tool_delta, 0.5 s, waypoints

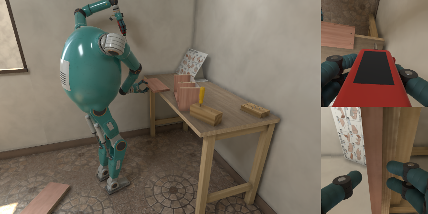R -120 556 1703, 81 0 59, 1 100 -1, 30, tips 0 -24 145, 12 23 146, -12 22 146. L -333 95 1880, 22 95 22, -47 -10 88, 35, tips 0 26 144, 12 -26 146, -12 -26 146. Base. Camera 1325, 0 41 91, 100 -1 0

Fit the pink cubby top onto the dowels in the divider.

R500501539501500500504t500498500i500502500m500503500 L500500499500500500485t500455473i500538483m500538483 B500500500
